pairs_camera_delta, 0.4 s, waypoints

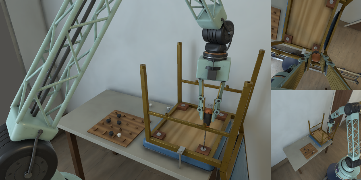R 307 102 930, 0 94 35, 92 13 -36, 32. Base. Camera 803, -6 -89 -44

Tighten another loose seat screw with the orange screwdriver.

position x=-3 y=+2 z=+3 rotation rx=+0.5 ry=+36.5 rz=+14.4 grip=-32 | base forward=+0 left=+0 turn_left=+0.0
